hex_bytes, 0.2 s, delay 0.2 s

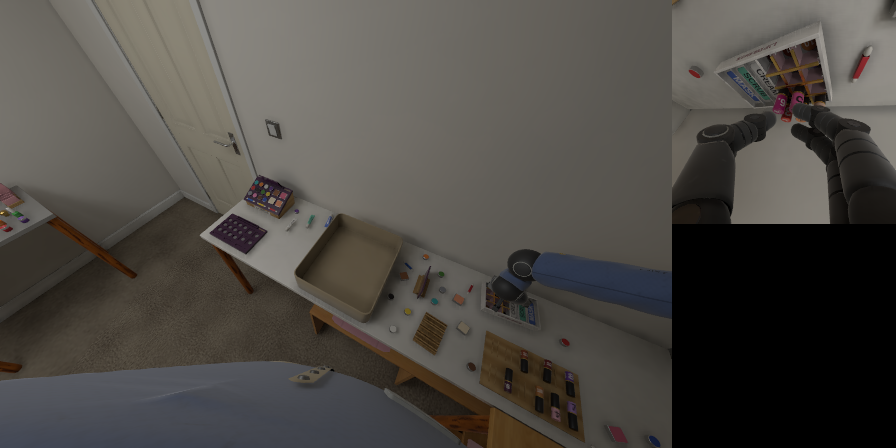R 672 847 364, 59 76 27, -59 18 79, 20, tips 0 -22 177, 15 20 178, -15 21 178. Base. Camera 968, 0 76 65, 100 1 0

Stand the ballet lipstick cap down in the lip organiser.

87564477977A808B41DE9800800800800800800800800800801801804
